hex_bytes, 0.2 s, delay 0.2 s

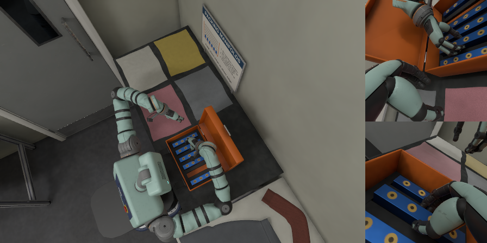R -54 1281 293, -29 95 -14, -43 0 90, 19, tips 13 24 104, 19 55 105, 4 56 105. L -125 1182 431, 7 98 16, -94 0 35, 43, tips 12 -11 104, 18 -67 105, 4 -67 105. Base. Camera 1319, -7 94 33, 100 7 0

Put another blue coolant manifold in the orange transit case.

7FA806807800800800F27800800800800800800800800800800800800800800800756800800800800800800800800800800800800
